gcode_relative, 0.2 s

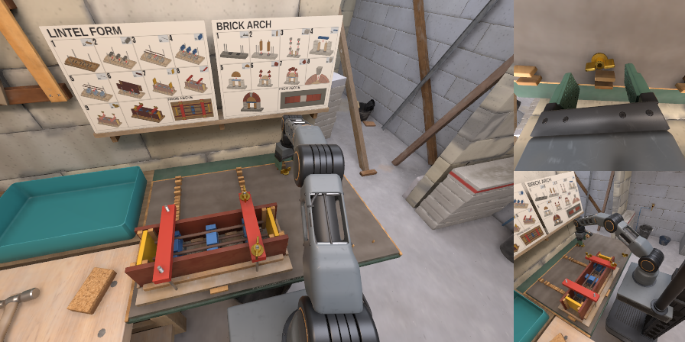R 652 -116 79, 1 0 -100, -26 96 0, 74. Base. Head -12 44. Camera 21 150 677, 70 -15 -69, -21 -98 0

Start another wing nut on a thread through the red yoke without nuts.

G91 G1 X0.2 Y-0.1 Z-24.4 A-0.2 B0.5 C0.0 S73.8
